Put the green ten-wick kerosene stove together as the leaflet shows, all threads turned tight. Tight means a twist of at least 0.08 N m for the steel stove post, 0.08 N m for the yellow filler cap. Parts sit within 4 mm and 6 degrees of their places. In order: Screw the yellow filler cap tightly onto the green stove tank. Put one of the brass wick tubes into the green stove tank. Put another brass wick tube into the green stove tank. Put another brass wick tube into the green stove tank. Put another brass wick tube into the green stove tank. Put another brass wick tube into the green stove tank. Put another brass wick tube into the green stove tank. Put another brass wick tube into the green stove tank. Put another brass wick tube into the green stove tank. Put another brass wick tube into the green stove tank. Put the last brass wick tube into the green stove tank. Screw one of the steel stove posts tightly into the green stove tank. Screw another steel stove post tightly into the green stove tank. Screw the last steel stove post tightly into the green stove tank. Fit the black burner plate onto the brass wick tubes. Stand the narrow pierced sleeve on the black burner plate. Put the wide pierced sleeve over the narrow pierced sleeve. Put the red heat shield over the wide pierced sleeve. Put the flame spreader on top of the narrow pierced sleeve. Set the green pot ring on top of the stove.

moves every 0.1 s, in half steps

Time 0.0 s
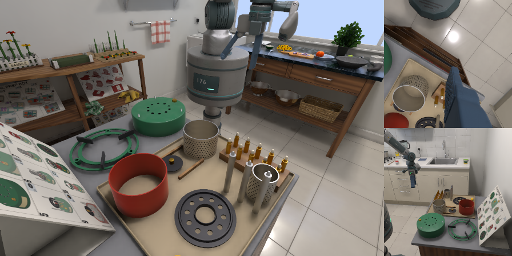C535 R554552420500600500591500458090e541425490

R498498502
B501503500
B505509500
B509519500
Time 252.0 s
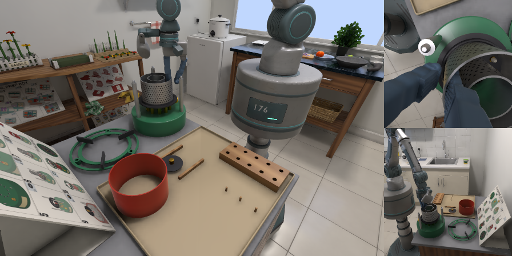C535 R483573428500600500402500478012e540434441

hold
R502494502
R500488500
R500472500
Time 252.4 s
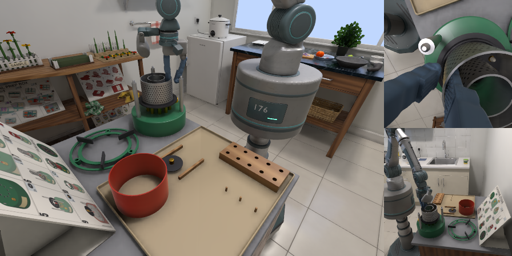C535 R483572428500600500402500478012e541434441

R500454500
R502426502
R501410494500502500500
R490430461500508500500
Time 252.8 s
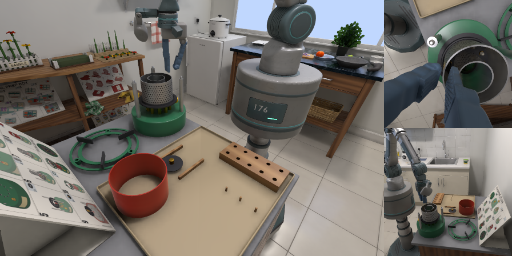C535 R482557427499600499402499479012e549429443

R476472423500516500504
R470514400500520498500
R469534398500522498500
R472540400500522500500
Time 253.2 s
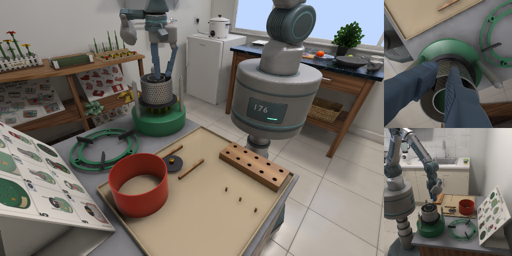C535 R476560407500600500400500493016e544433435

R472540400498520502500
R472542400498520502500
R470542400498522500500
R469542398498522500500
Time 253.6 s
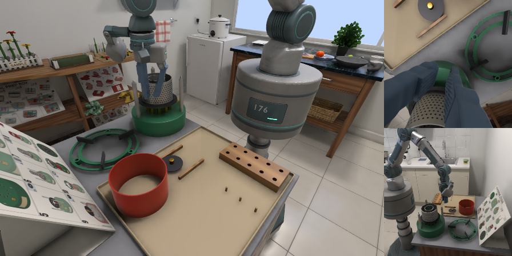C535 R469569386500600501400500508016e535443423

R469542398498522500500
R472542400498522502500
R470542400498520502500
R470542400498520502500
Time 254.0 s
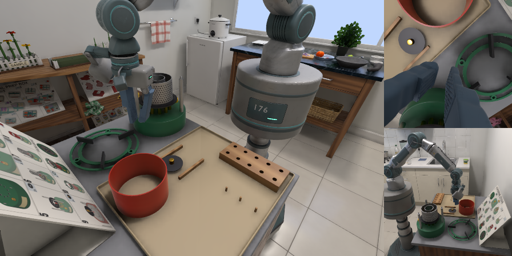C535 R463578365500600501403500523016e527456410

R470542400498522500500
R472542400498522500500
R473540405498520502500
R479530425498516502500
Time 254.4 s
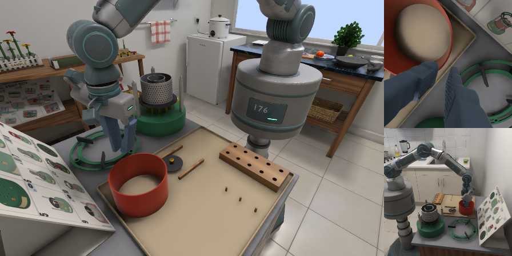C535 R456586345500600501407500537016e522473398

R486518450498510502500
R493508477
hold
R502498502498500500500
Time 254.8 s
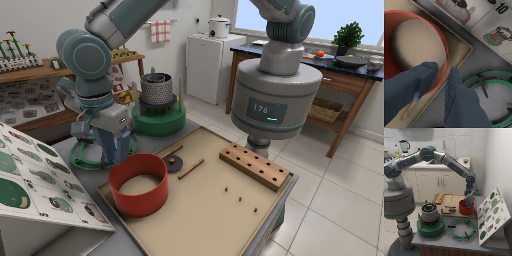C535 R455588340500600501408500540016e520480394

hold
hold
R501504504
R502512508
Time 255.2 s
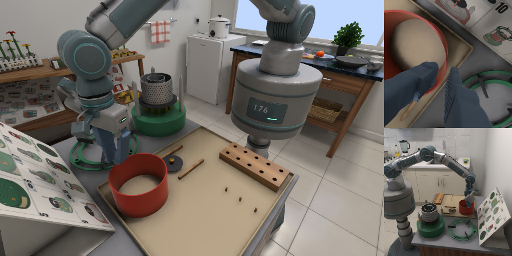C535 R455589340500600500408500540016e520480394

R504520507
R505522503
R504526501
R504528499
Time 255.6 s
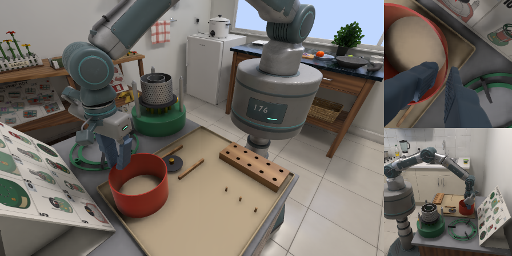C535 R455595341500600500408500540016e519483393

R506522499
R508512498
R506504501
hold
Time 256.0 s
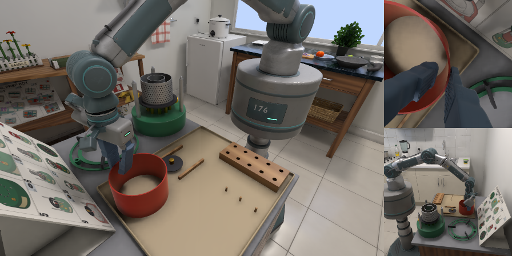C535 R455598340500600500408500540016e519484393

hold
R502496502498502500484
hold
R502496502500500500500
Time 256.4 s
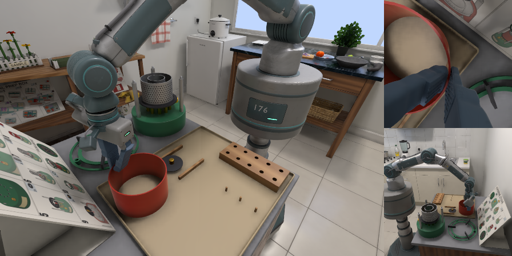C535 R455598341500600499409500541003e519484393

hold
hold
R504496501
R504488501
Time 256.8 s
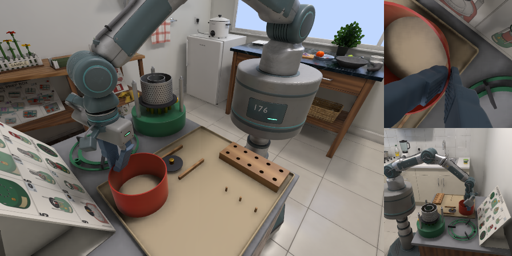C535 R455598341500600500409500541002e519484393

R504470501
R502442502
R502412502
R503394514
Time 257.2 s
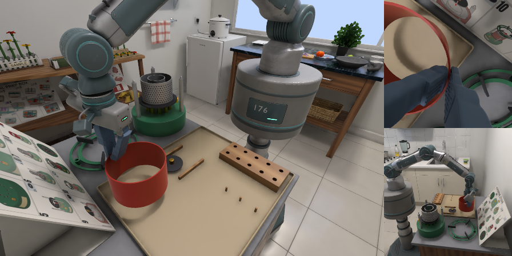C535 R455585341499600500409500540002e521478394

R503392534
R502406559500498500500
R499420578
R500434590500498498500
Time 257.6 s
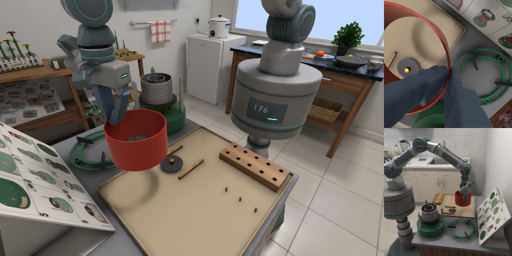C535 R455569351499600499408499539002e525463403

R499442598500496498500
R500446602
R502446602502498500500
R502446600502498500500
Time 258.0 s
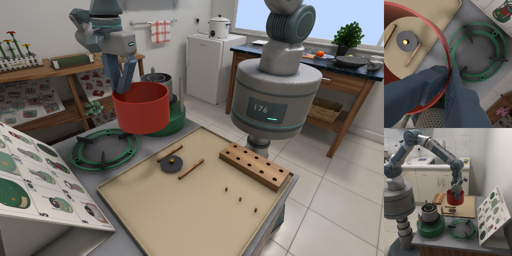C535 R455557374499600499407499537002e529451416

R500448600502496498500
R500448602502496498500
R500448602
R502446602500498500500
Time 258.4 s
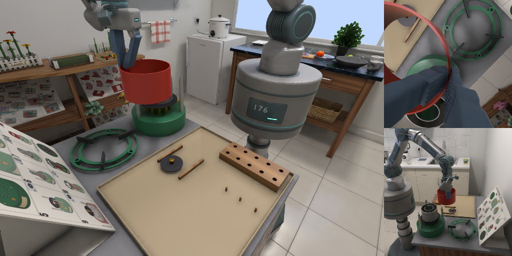C535 R454547395499600500406500535002e533442427

R500446602500496500500
R500448602
R500448600502496498500
R502464600
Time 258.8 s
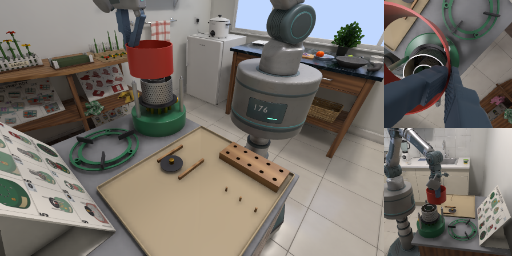C535 R454538413500600499405500533002e538436438

R500488600502498500500
R501530586500498500500
R502568553500498500500
R502596522
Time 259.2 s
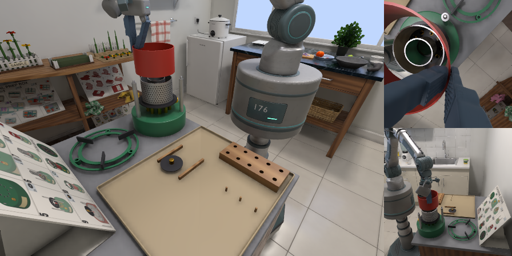C535 R453543430499600499405500531002e537436444

R503604505
R504590501
R504564501
R504534501
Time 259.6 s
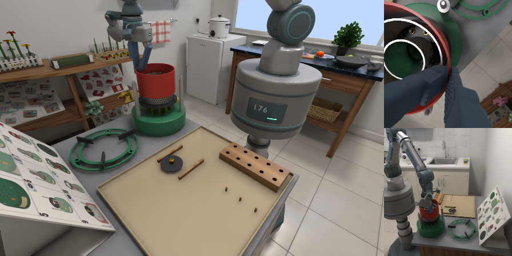C535 R453563430499600500405500531002e529441443

R504512501
hold
hold
R502502500
R500508500
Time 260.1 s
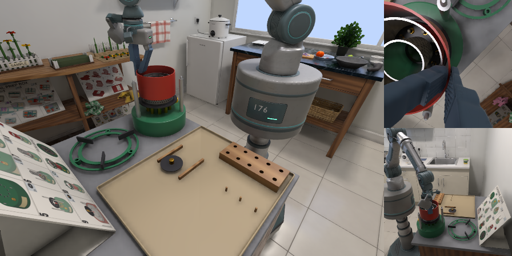C535 R453564431499600500405499531002e528442443

R500512502
R502508502
R504506501
R504502501
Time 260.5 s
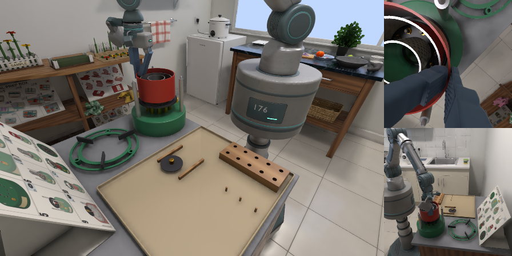C535 R453567431499600500405499531002e527444443

hold
R502498502500500500510
R502498500500500500504
hold
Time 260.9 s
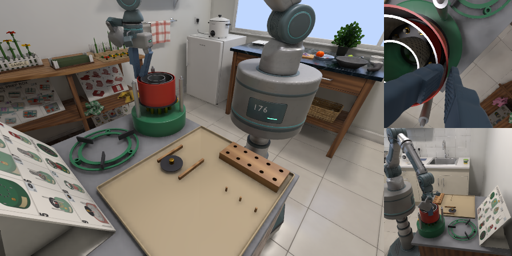C535 R452567431499600500405499531009e527443443

R506502501
R500496502
R498492502
hold
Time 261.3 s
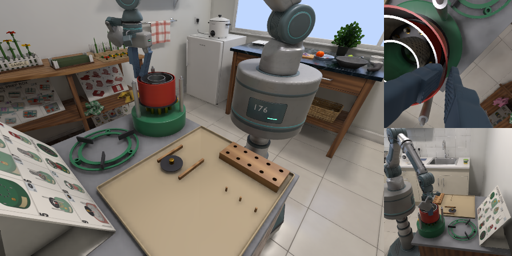C535 R452567431500600500405500531010e526444443

hold
hold
hold
hold
R502478502
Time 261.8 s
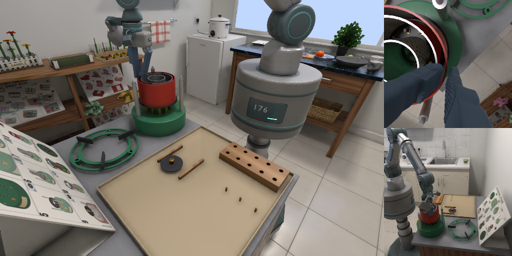C535 R452566431500600500405500531010e527444443

R504456499
R507432486498494500500
R516426466500488500500
R526458436500476500500
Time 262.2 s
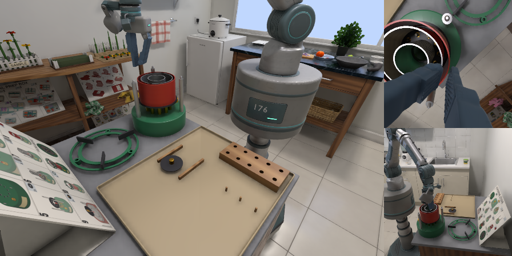C535 R454554426499600500403499525010e532439442

R537504411500468500540
R541534398500462498540
R541538398500462498540
R541538400500462500524
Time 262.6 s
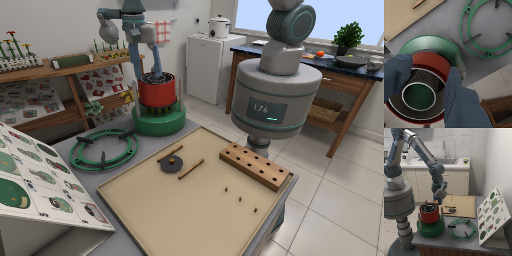C535 R461560405500600500400500499053e534440433

R543538400498462500500
R543536400498464500500
R541538400498464500500
R541538398498462500500
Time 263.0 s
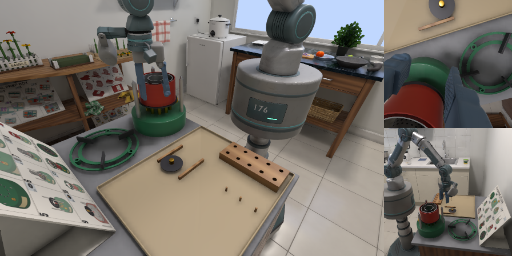C535 R469567387500600500403500476053e534443422

R541538400500462498500
R541540400500464498500
R540546404498464500500
R536560413498468500500
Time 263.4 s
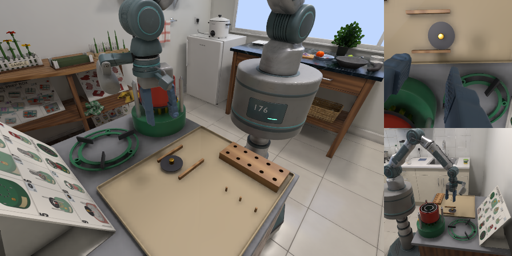C535 R477578364500600501414500448053e534450409

R531576429498474500500
R521594451498482500500
R513598473498488500500
R506582491
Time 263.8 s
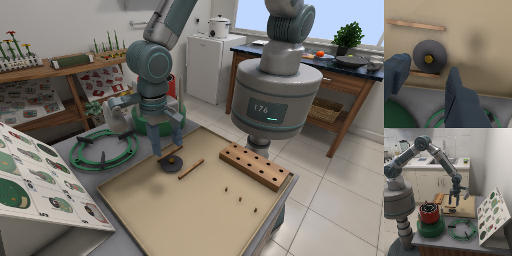C535 R481597354501600501421501438053e530462398

R504556497
R502526502
hold
hold
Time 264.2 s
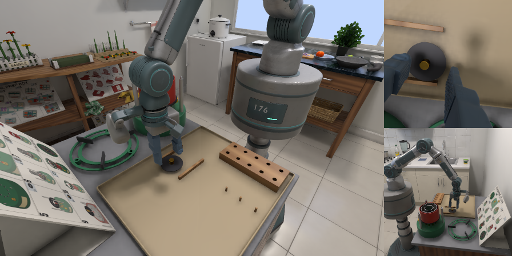C535 R481603354500600500421501438053e528467396

hold
R501504504
R501514506
R501520504
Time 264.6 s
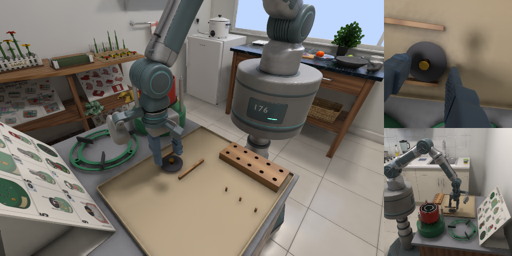C535 R481605355500600500421500438053e527468396

R502524502
R505524503
R507524505
R505518505
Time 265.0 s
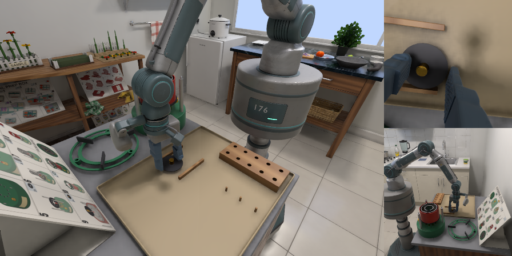C535 R481611355500600500421501438053e526471394

R505512503
hold
hold
R502498502498500500484
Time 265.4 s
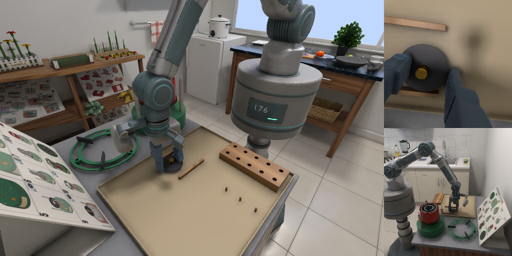C535 R481612355500600500421500438053e525472394

hold
hold
R502496500
R502498500
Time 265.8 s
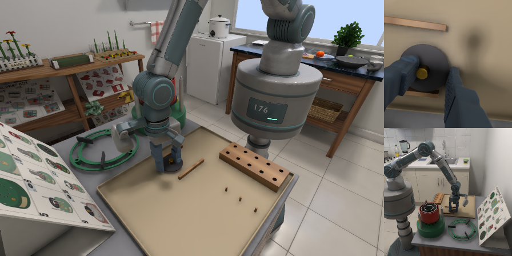C535 R482612355501600500421500438043e525472394

hold
R502494502500500502492
R502478502
R502454500
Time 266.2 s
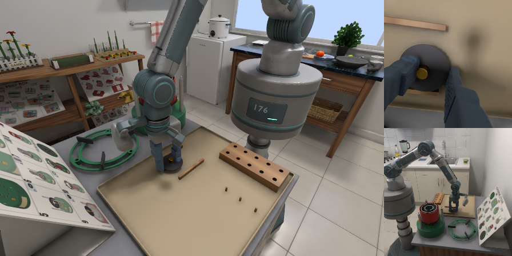C535 R482611355500600500421500438042e526471394

R502420500
R503396504
R499384515
R493386528
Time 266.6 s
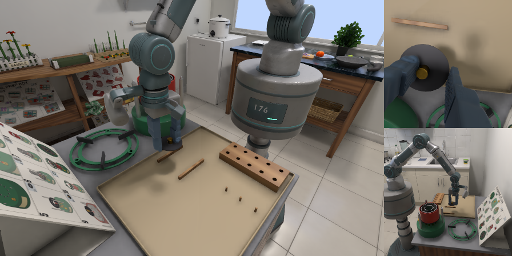C535 R481592356499600500421499438042e532459400

R486398552
R480412573
R475428591
R475438599
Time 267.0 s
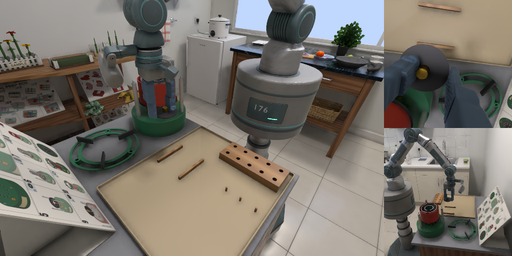C535 R476572372500600499421499438042e536446412

R474444603
R474444603
R472446604
R472446604
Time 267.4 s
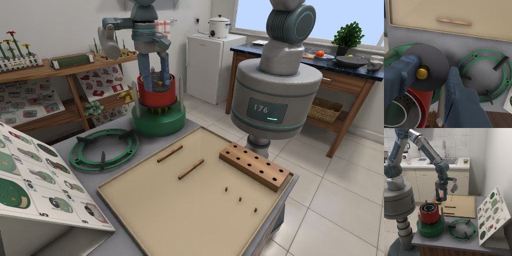C535 R470561393500600499421499438042e538439425

R472446604
R474450603
R473474601
R477504590
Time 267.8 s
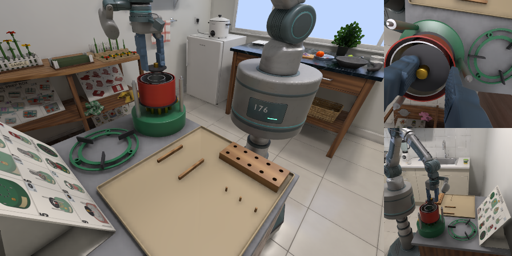C535 R464554414500600499421499438042e540435436

R485530558
R495538525
R501526506
R502508502500500500500
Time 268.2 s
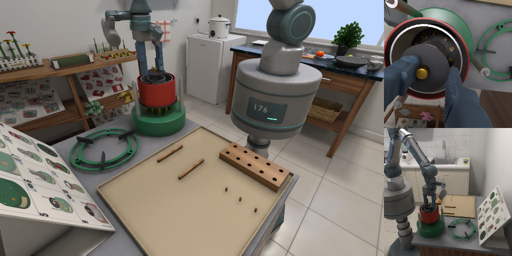C535 R462560420500600500421500438042e536437439

hold
hold
R504504501
R504512501502500502500
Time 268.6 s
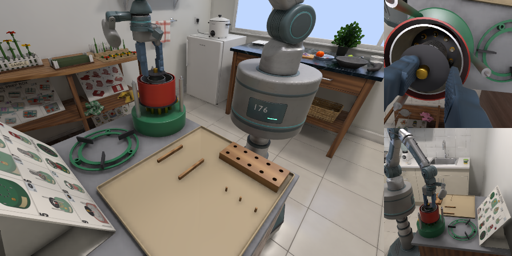C535 R463561420500600500421500438042e535438439

R504516501
R504514501
R504512501
R502510502
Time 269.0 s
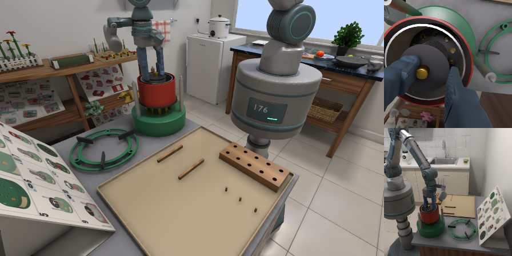C535 R463564420500600501421500438042e534439438

hold
hold
hold
R504498501500500500510
R504498501500500500507
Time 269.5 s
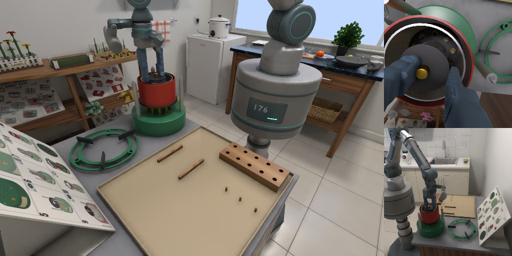C535 R463565420500600501421500438042e533439438

hold
hold
R502494500
R500492500
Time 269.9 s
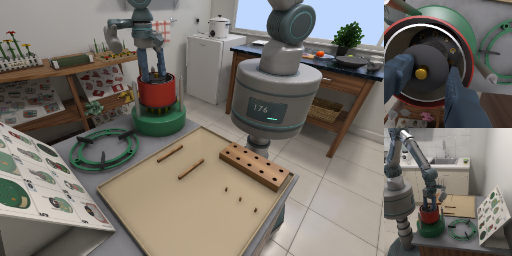C535 R463565420500600501421500438049e533439438

R500482500
R502468500
R501444496
R498420490500504500500
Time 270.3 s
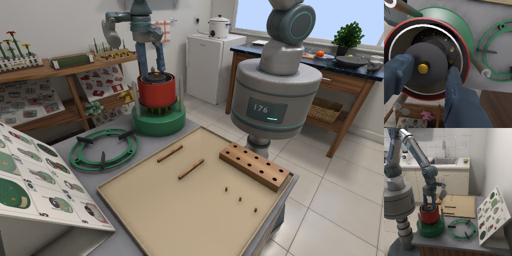C535 R463561420500600501421500438049e536437438

R487434468500510500500
R473480438500516500500
R460528414500522500500
R457548409500524500500
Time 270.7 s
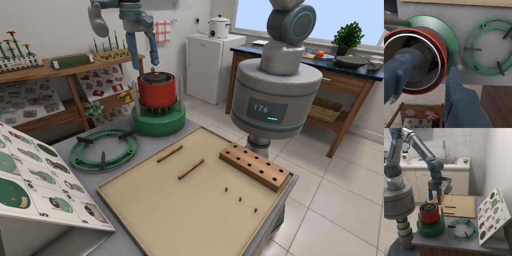C535 R457554408500600501415500447049e534440433

R460552414498524500500
R465556419498522500500
R469568427498520500500
R473584438498516502500
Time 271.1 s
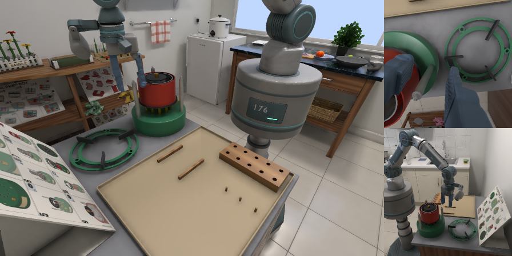C535 R449566391501600501408501461049e523452423

R481596457496512503500
R491602475
R498606490
R502608498
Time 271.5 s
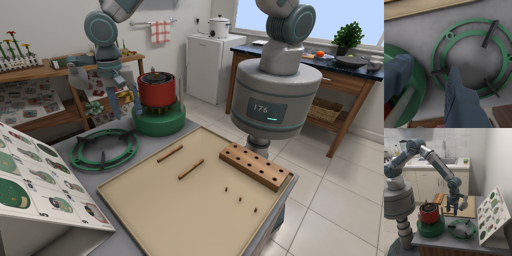C535 R446587384501600500406501466049e515466417

R502592502
R502566502500502502500
R502536502
hold
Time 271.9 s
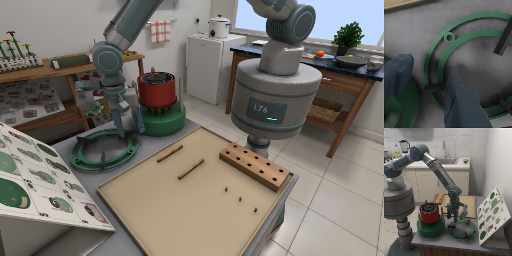C535 R446602384500600500406500467049e510474415

hold
hold
hold
R502514502
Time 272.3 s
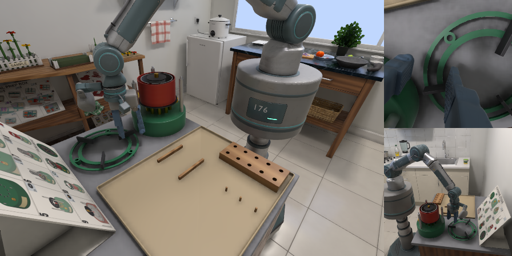C535 R446603384500600500406500467049e510475415

R502530502
R505544503
R505546503
R507536505
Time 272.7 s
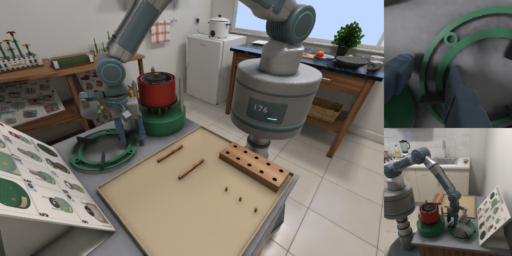C535 R446610384500600500406500467049e508480414

R509520504
R509506502
hold
hold
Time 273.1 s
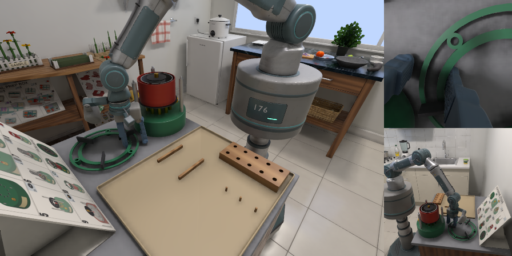C535 R447614385500600500406500467049e507481413

R502496502500498500479
hold
hold
hold
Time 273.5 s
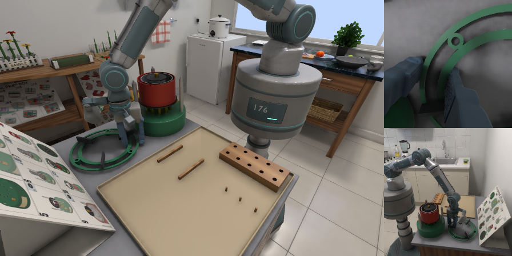C535 R447614385500600500406500466037e507481413

R502494500
R502478500
R502454500498500500500
R500418500
